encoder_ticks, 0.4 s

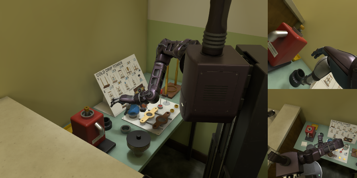R joints 50 75 -115 119 -45 -68 131, 390 -318 169, 52 -9 -85, 84 -15 53, 73, tips 12 -3 105, 20 82 105, 5 82 105, -8 34 55, -18 33 50. Torso joints 775. Base. Camera 245 653 860, 6 -86 -50, -100 -6 0
2612,2901,736,3402,1536,1270,3534,73,12,-3,105,20,82,105,5,82,105,-8,34,55,-18,33,50,775,0,0,2048

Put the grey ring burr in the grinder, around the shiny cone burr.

2679,2918,722,3304,1855,1591,3363,72,12,-3,104,20,81,105,5,81,105,-8,34,55,-18,33,50,775,0,0,2048
